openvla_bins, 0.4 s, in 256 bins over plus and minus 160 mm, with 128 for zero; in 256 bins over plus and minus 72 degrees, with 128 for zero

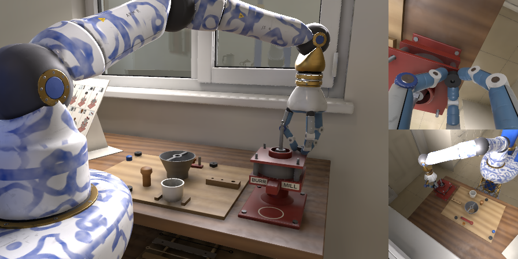R 265 43 783, -1 97 23, 83 14 -54, 19, tips 0 -18 145, 15 8 145, -15 9 145. Camera 352, 0 -97 -23

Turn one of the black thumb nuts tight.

128 128 128 127 217 149 7 128 129 128 128 128 129 128 129 129
